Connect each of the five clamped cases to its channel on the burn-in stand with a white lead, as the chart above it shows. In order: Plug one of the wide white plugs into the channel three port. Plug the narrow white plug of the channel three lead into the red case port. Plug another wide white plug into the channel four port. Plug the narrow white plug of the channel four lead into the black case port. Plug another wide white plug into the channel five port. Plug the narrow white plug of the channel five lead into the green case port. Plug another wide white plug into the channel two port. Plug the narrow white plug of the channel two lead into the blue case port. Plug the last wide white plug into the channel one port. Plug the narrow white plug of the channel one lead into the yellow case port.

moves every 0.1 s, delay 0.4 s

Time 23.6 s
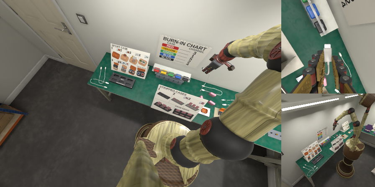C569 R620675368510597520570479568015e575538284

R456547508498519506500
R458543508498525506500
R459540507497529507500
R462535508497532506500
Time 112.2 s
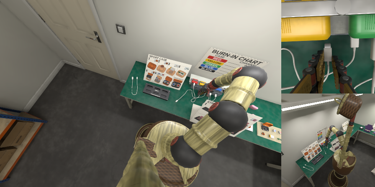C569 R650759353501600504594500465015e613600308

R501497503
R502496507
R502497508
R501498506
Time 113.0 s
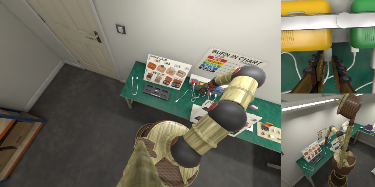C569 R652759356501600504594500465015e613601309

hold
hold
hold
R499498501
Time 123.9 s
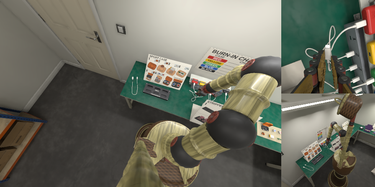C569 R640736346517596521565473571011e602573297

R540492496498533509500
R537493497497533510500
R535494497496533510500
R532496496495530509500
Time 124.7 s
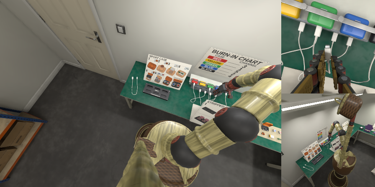C569 R675730343505600505599495488011e620582294

R503511508
R501503506
R499499502500500500500
hold
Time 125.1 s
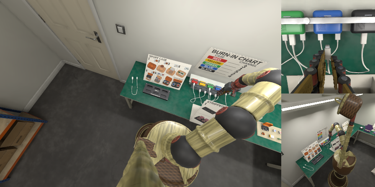C569 R682736343499600500594501466011e625592296

hold
hold
hold
hold
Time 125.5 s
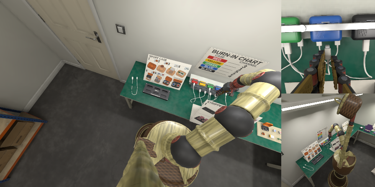C569 R683738345500600500594500466011e625594297

R497498500
hold
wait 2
R499497501
R500497503
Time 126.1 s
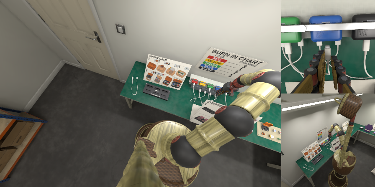C569 R682738345500600500594500466011e625594297

R500497504
R500498504
R500498504
R501498504
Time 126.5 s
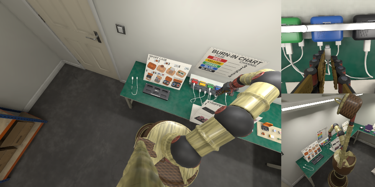C569 R682738346500600500594500466011e625594298

R501497504
R501497505
R502496506
R503496508
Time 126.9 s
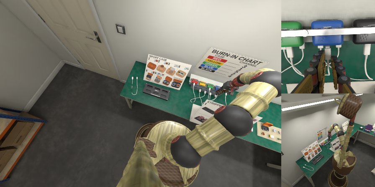C569 R683738348499600500594500466011e625596298

R503496509
R503496510
R504495511
R504495512
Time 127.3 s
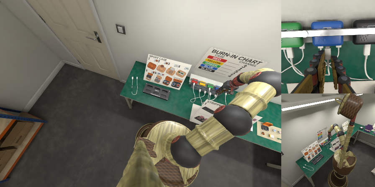C569 R683738349499600498594501466011e625597300

R504495512
R503495510
R501496505
R500497502
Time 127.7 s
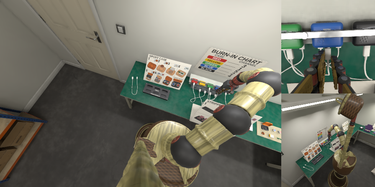C569 R684738351498600498594501465011e626599302

R499497499
R498497498
R498497498
R498497498
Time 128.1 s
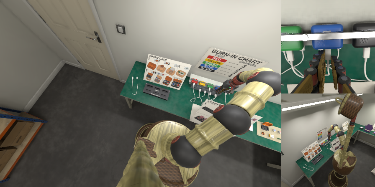C569 R684738350499600499594500465011e625598301

hold
hold
R498497498500500500511
hold
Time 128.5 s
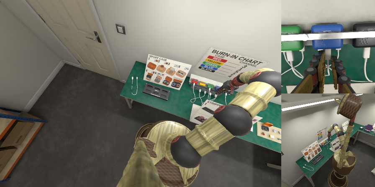C569 R683738349500600500594500465011e625596299

hold
hold
hold
hold
R498492499
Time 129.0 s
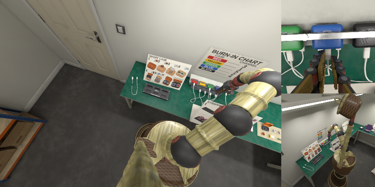C569 R683738348500600500594500465014e625596298

R495480497501500499500
R484475498502499498500
R467482502504497496500
R449493508505495494500
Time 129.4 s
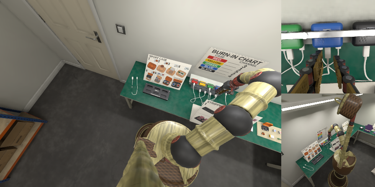C569 R683738348500600500594500465022e625595298

R438498513507493492500
R433500515508493492528
R432500515509493493500
R433501514509493495500
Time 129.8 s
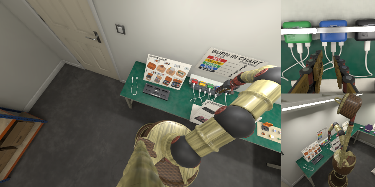C569 R672731349505600505595497469022e617583298

R434501514508494496500
R436502515507495497500
R439502515506495498500
R441502515505495500500
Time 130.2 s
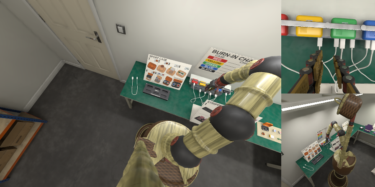C569 R649732354514598516597490476022e602573301

R439502516504496501500
R434503519504496502500
R431504519503497503500
R431504520503497504500
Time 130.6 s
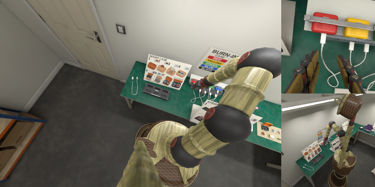C569 R624733360517595526598488483047e590571306

R432504520502497504500
R433504519501496504500
R433503519501496505500
R433503520501497505500
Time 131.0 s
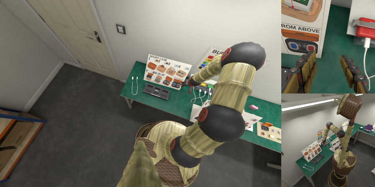C569 R599735367513594531599490487050e575571312

R433504519501497505500
R433504518500497505500
R433503519499497504500
R435502518498497504500
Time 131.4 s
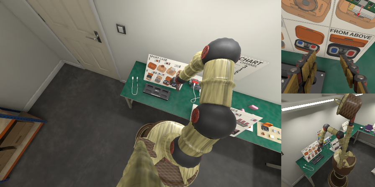C569 R572737374507594533600496491050e560573316

R444501515498498503500
R454500512497498503500
R458499511497498502500
R452499514496498502500
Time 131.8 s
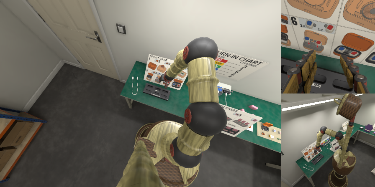C569 R546739381501594533600501495050e545576320

R442499515494499501500
R435498518492499500500
R434498517490499500500
R435497516489499500500
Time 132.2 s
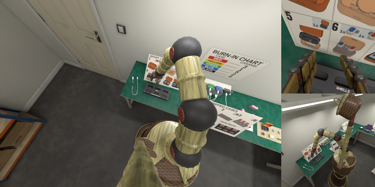C569 R527740386496596528600504498050e534578323

R436496516489499499500
R439499515490499498500
R444505514491499498500
R460513510494500499500
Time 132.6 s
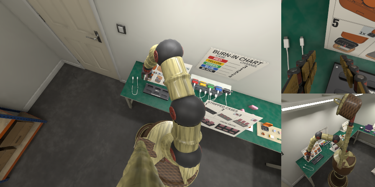C569 R502740393497599516600504499050e519585325

R479518505497500500500
R494515500
hold
hold
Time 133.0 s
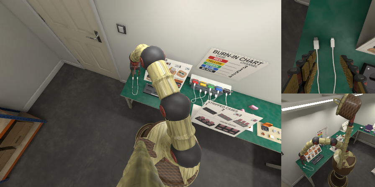C569 R477741399500600502600500500050e507599329

Re496503509
hold
hold
hold
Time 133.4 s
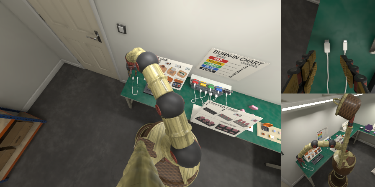C569 R474747400500600500600500500050e506604329

R502498499
R503498499
hold
hold
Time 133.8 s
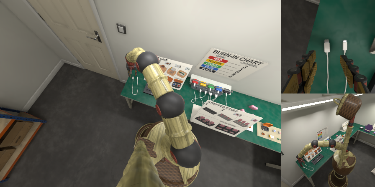C569 R474747400500600500600500500050e506604329

hold
R499511497500500500477
R498524496
R498532494
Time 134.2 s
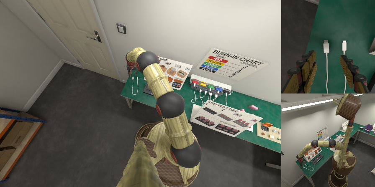C569 R474747400500600500600500500050e506604330

R498529496
R499523496
R500517497
R500513498
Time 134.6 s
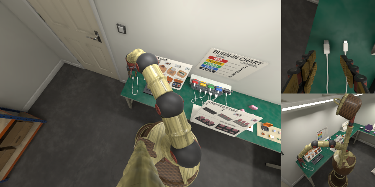C569 R474754400500600500600500500050e505611331

R501511498
R501507498
hold
R500501500500500500473
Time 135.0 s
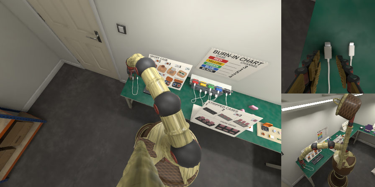C569 R473763399500600500600500500027e504618331

hold
hold
hold
R502501499
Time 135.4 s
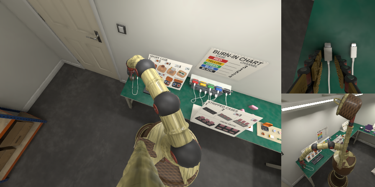C569 R473765399500600500600500500027e504620333

hold
hold
hold
hold
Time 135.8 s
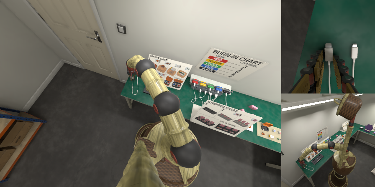C569 R473766399500600500600500500016e504620332

hold
R502487498
R503473498501501500500
R504457501502503500500
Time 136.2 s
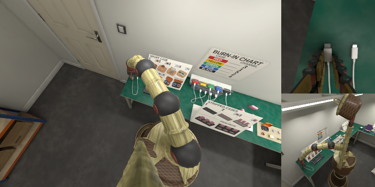C569 R473766399500600500600500500015e504620332

R509450501502506501500
R515445506505512502500
R522442509507516504500
R524440510507519505500
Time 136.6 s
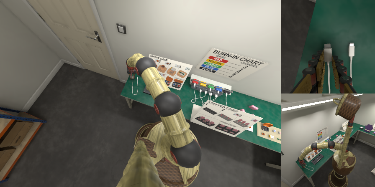C569 R474757398500600501600500498015e505611330

R523438510507520505500
R520438509506520504500
R517437507506520504500
R514436506505520505500
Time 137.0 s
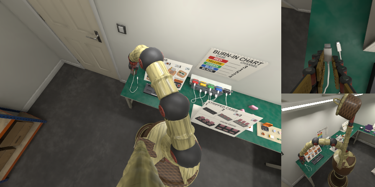C569 R481735403495599511597507479015e512590326

R512435504504519505500
R511435503503519506500
R510435503503519506500
R509435504503519506500
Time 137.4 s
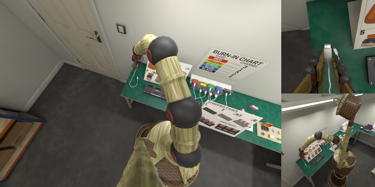C569 R488707407493597522585518450015e519571318

R508435503503519506500
R509436503503518506500
R509440502503517506500
R508449502502515506500
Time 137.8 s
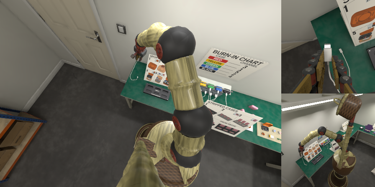C569 R492681409491595529567527431015e524555307

R506462501501511504500
R503478501501506502500
hold
hold
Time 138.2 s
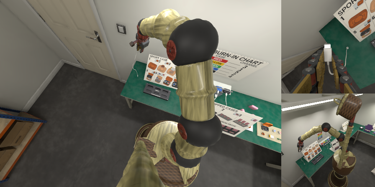C569 R495661410490594534549534420015e529545298

hold
hold
hold
R502498497
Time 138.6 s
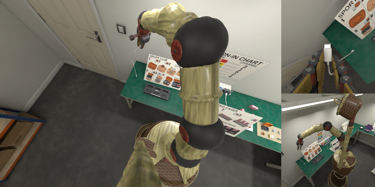C569 R495656411490593535544535417015e529543296

R502498496
hold
hold
hold
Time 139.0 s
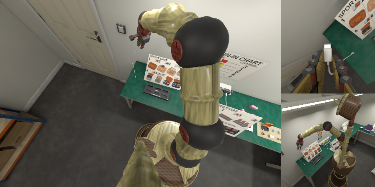C569 R496656411490593535544536417015e529543296

hold
hold
R507497495
R513497491
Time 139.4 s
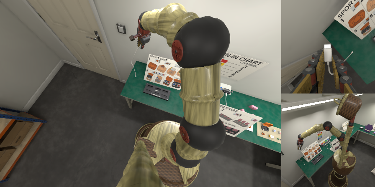C569 R496656410490593535544536417015e529543295

R521495487500500500500
R525493483499500499500
R528491481499501498500
R530490479
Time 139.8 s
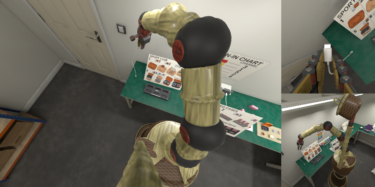C569 R499656408490593535544536417015e531542294

R535488475500500498500
R541487471499500497500
R548488465499501497500
R553490462498501497500
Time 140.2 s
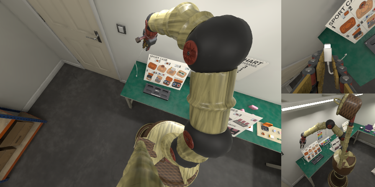C569 R508653403492593535544535417015e535537288

R555493459498501496500
R555495459498501496500
R554499458498501496500
R554501458498501496500
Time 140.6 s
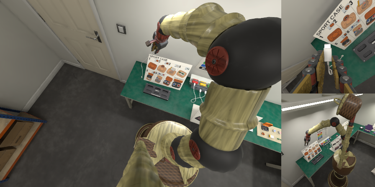C569 R530649388495594534545533417015e542531276

R554503457497500495500
R554504456497501495500
R554505456497501495500
R554506457497501496500
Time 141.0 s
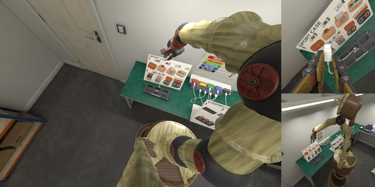C569 R549649375500594533545530416015e547527263

R553508461496500496500
R552511466495500496500
R549517474495499496500
R546524480495499496500
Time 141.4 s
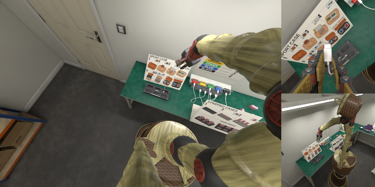C569 R573652356505595530546524415015e550525253

R544534484495498497500e521508529
R543543486495498498500e527512536
R542551491495496498500e533519544
R541555497495494498500e537526548
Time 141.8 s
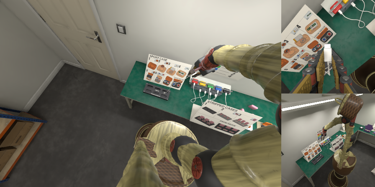C569 R590658348508597525548518414015e554526254

R538557504494492499500e540532552
R535557510494490499500e541538553
R533557514494488499500e541542552
R532557514494485500500
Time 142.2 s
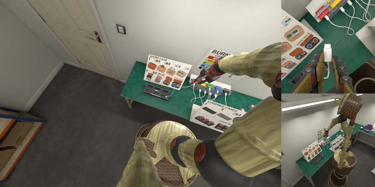C569 R606678344509598518553511416015e566533270

R533556514494480500500
R534556515494475501500
R534556515494472501500
R533557514495472502500
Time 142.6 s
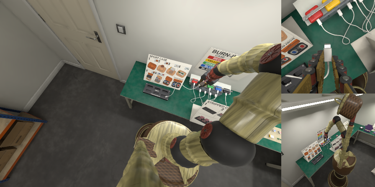C569 R621704349505599509569503427015e582548289

R526560512496478501500
R519561509498486501500
R510557505500493500500
R505549503
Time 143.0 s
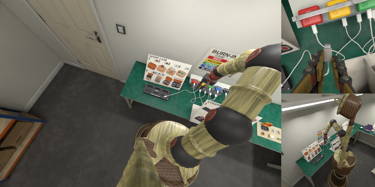C569 R633724355501600502589500454015e597569303

R501540502
R500533502
R501523506
R502513509
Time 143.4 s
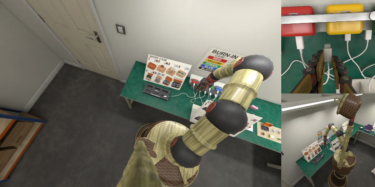C569 R638747357499600500594501466015e604590310

R502503507
R500500502
hold
hold
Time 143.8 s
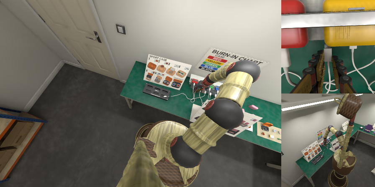C569 R639758360500600500594500466015e607599314

hold
hold
R498498501
R497499501
